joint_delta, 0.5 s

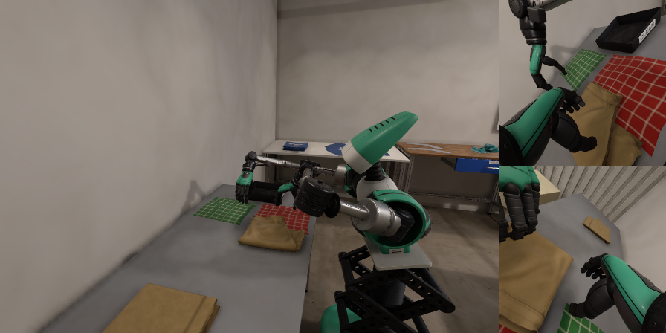R joints 101 30 -69 58 111 -84 -56, 638 -122 161, 0 4 -100, 10 99 4, 65, tips 15 7 124, 21 87 126, 4 87 126, -12 87 122, -28 90 109. L joints 126 23 -95 118 75 -71 73, 433 -83 161, 0 0 -100, -89 46 0, 65, tips 15 -6 124, 21 -86 125, 4 -86 125, -13 -87 121, -28 -89 109. Torso joints 163. Base. Camera 380 1020 681, 20 -94 -29, -98 -20 -1

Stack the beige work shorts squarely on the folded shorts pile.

R520448469479481502520501t500500500i500500500m500500500r500500500l500499500 L520485492512512375716500t500500500i500500500m500500500r500500500l500500500 T501 B500500500
